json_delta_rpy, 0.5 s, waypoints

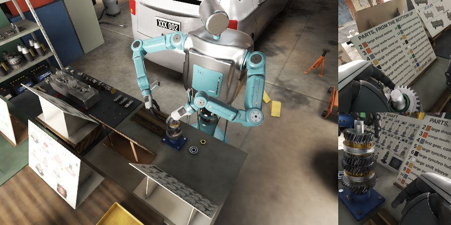R 402 -200 132, -17 47 -86, 94 34 0, 28, tips 15 17 125, 15 76 126, 6 43 74. L 453 -35 224, -16 -40 -90, -93 37 0, 51, tips 15 -1 125, 15 -91 125, 6 -44 74. Base. Camera 1075 396 1105, -54 -40 -74, -56 83 -4

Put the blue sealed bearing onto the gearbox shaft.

{"right": {"thumb": {"thumb_x": 0.0, "thumb_y": 0.1, "thumb_z": 0.0}, "index": {"index_x": -0.1, "index_y": 0.1, "index_z": 0.0}, "middle": {"middle_x": 0.0, "middle_y": 0.0, "middle_z": 0.1}}, "left": {"position": {"x": 14.7, "y": 55.3, "z": 25.3}, "rotation": {"roll": 1.9, "pitch": -0.9, "yaw": 0.0}, "thumb": {"thumb_x": -0.3, "thumb_y": 0.2, "thumb_z": 0.0}, "index": {"index_x": 0.1, "index_y": -0.5, "index_z": 0.0}, "middle": {"middle_x": 0.0, "middle_y": -0.1, "middle_z": 0.4}}, "base": {"forward": 0.0, "left": -0.1, "turn_left": 0.0}}
